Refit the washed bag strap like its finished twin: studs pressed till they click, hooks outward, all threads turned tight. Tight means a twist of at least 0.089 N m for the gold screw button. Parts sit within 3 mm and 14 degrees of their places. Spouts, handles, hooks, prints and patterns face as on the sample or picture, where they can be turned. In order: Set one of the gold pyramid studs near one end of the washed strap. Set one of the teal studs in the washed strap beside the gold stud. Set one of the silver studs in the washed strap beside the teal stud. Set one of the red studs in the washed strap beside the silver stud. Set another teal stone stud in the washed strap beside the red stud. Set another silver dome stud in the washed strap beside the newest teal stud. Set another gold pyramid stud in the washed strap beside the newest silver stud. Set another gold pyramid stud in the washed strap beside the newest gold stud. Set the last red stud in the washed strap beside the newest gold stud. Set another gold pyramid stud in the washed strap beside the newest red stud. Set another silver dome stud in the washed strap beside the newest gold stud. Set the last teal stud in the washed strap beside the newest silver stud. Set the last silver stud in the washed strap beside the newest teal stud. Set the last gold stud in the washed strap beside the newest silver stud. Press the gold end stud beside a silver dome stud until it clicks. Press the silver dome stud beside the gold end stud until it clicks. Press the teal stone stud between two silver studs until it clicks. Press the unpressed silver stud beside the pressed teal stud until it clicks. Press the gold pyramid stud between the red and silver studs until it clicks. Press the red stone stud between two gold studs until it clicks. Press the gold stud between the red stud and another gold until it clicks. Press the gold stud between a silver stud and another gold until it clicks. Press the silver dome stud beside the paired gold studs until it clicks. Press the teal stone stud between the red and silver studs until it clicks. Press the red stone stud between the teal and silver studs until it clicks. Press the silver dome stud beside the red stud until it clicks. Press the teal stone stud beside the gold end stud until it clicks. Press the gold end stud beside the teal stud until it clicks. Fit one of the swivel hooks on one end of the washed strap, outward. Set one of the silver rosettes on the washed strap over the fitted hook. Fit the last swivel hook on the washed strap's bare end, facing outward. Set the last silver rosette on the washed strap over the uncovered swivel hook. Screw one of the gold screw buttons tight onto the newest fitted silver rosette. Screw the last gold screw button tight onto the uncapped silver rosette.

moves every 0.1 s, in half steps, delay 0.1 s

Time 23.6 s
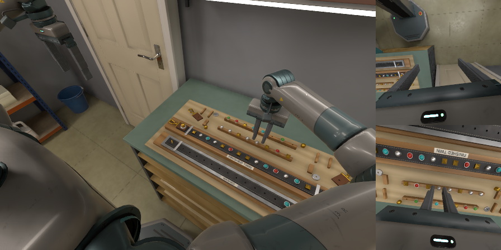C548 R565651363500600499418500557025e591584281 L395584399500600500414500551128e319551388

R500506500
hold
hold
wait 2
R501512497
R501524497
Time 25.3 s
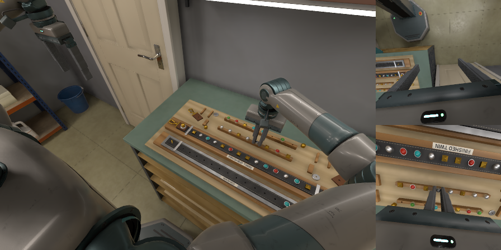C548 R565658364500600500418500557014e590588282 L395584399500600500414500551128e319551388

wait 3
R499492498
R499482498
R499464494
R499450487
R500442461
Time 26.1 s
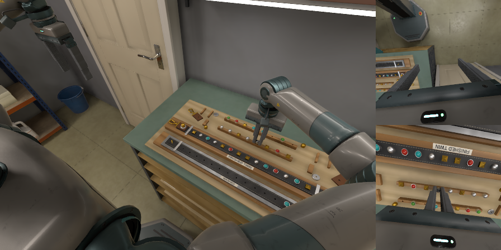C548 R565656364500600500418500557013e590587282 L395584399500600500414500551128e319551387

R501442434
R501458404
R501476388e525480406
R500490379
R499496377
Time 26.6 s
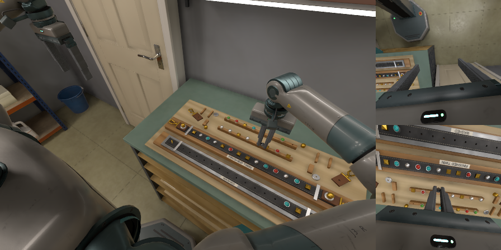C548 R565646351500600501418500557013e595582270 L395584399500600500414500551128e319551387

R498500375
R498500375
R498500375
R499500377
R498500387
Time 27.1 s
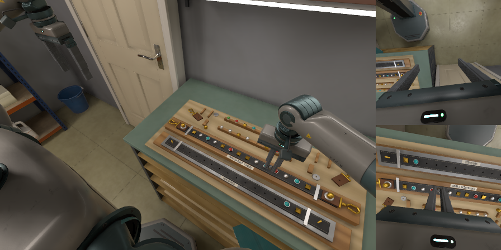C548 R566646323500600501418500557013e597580242 L395584399500600500414500551128e319551388

R498498403
R497500425
R499502447
R499504468
R501504483
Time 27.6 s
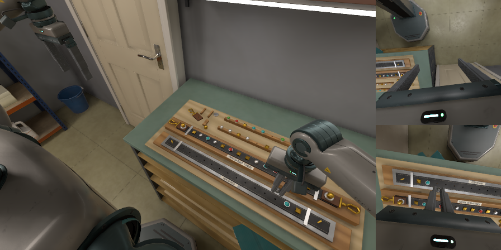C548 R565646307500600500418500557013e596578228 L396584399500600500414500551128e319551388

hold
hold
hold
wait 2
R499512498
R499524498
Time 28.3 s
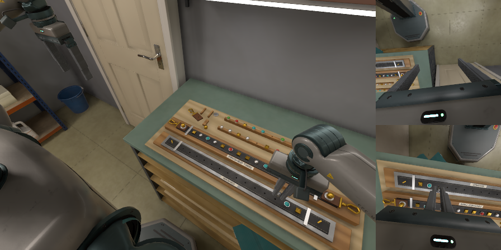C548 R566647305500600500418500557013e596578226 L396584399500600500414500551128e319551388

R496532498
R497530499
R499522498
R499518498
R499514498
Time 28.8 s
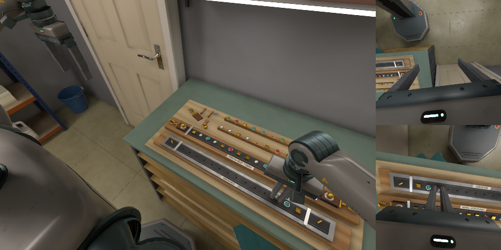C548 R566653305500600500418500557013e595580226 L396584399500600500414500551128e319551388

R499514498
R499512498
R499510498
R499506498
hold
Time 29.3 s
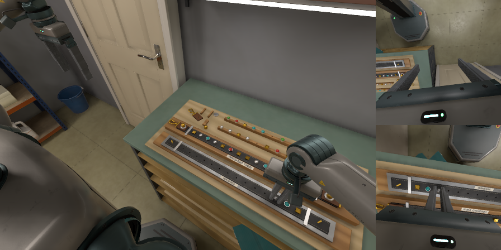C548 R565656305500600500418500557013e595581226 L396584399500600500414500551128e319551388

hold
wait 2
R499500498500500500510
R499500498500500500508
hold
hold
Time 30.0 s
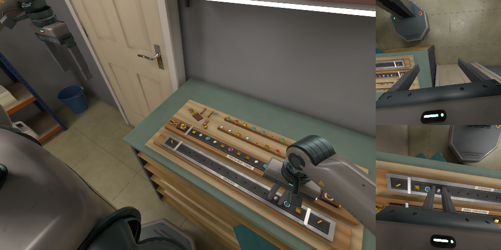C548 R565656305500600500418500557021e595581226 L396584399500600500414500551128e319551388

R499492498
R500478500e503484501
R504464511502500499504e503484512
R513456534
R523462566
R535472598
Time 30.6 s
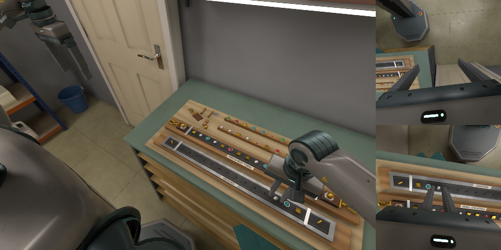C548 R566652307500600500418500557025e596579227 L396584399500600500414500551128e319551388

R542486617
R546494628
R546496628e501510618
R545496627e496504619
R542500617
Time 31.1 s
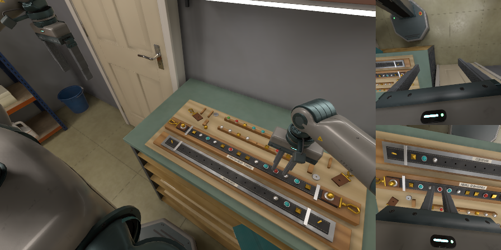C548 R574649330500600500418500557025e597581248 L396584399500600500414500551128e319551388

R537506601
R529510580
R520518553
R513518530
R507516512
